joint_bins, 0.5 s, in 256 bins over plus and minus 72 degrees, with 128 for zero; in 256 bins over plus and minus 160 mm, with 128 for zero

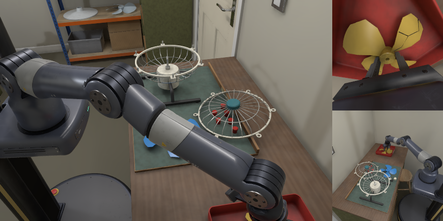R joints 33 85 17 1 60 -1, 695 -407 854, 27 -16 -95, 53 85 0, 45. Torso joints 553. Base. Camera 474 -633 1465, -1 77 -64, 100 -2 -4

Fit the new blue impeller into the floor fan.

128 124 130 128 130 128 125 128 128 128 128
